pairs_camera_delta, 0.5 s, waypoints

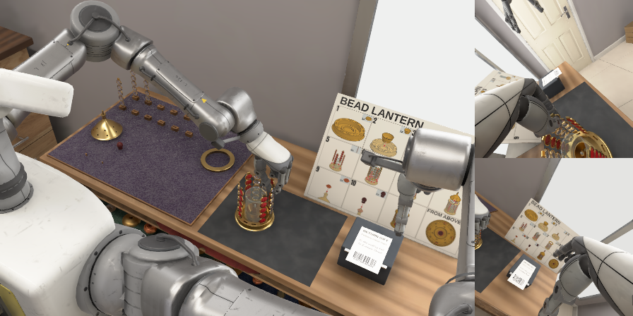R 308 87 838, -2 75 66, 50 -57 65, 104, tips 9 -10 133, 25 112 135, 6 113 135, -11 113 131. L 89 77 1130, 6 77 64, -88 -26 40, 0, tips 17 -41 134, 18 -57 135, 7 -48 67, -11 -47 60. Base. Camera 939, 2 -75 -67

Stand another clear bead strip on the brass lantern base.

R: position x=+0 y=+0 z=+0 thumb thumb_x=+0 thumb_y=+0 thumb_z=+0 index index_x=+0 index_y=+0 index_z=+0 middle middle_x=+0 middle_y=+0 middle_z=+0 ring ring_x=+0 ring_y=+0 ring_z=+0 | L: position x=-3 y=+1 z=+0 rotation rx=+0.0 ry=+2.0 rz=+1.9 thumb thumb_x=+2 thumb_y=-23 thumb_z=-10 index index_x=+4 index_y=+23 index_z=-11 middle middle_x=+0 middle_y=+0 middle_z=+0 ring ring_x=+0 ring_y=+1 ring_z=+0 | base forward=+0 left=+0 turn_left=+0.0
